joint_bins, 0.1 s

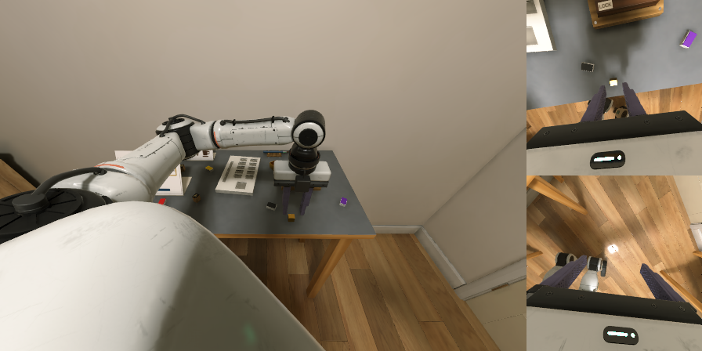R joints 122 64 -107 123 -72 93 -123, 360 -270 947, 0 0 -100, 0 -100 0, 128. L joints 71 50 -69 112 81 -101 102, 423 226 840, 0 1 -100, 68 -73 -1, 40. Torso joints 285. Head 45 41. Camera 130 60 1261, 53 53 -66, 71 -71 0

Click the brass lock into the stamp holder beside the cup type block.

128 128 128 128 128 128 128 255 126 129 127 128 126 130 128 79 128 128 128
